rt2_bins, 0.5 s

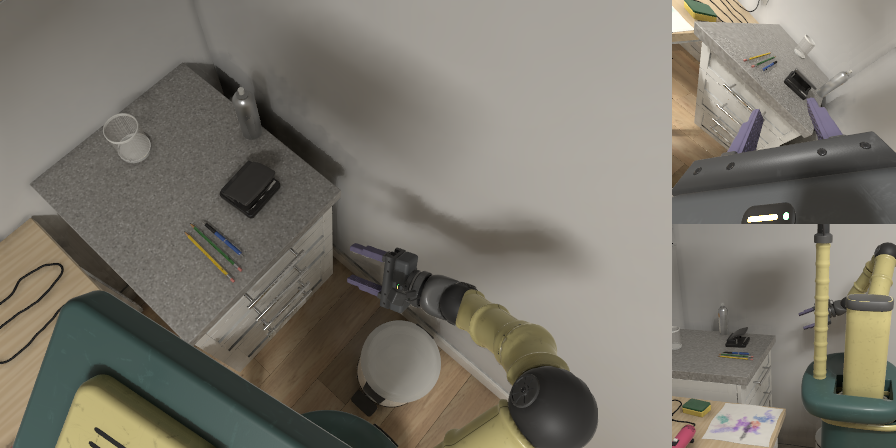R 403 291 297, -23 91 -34, 55 41 73, 62. Camera 144 115 1274, 28 25 -93, 67 -74 0

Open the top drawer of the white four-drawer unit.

0 96 170 51 114 73 137 155
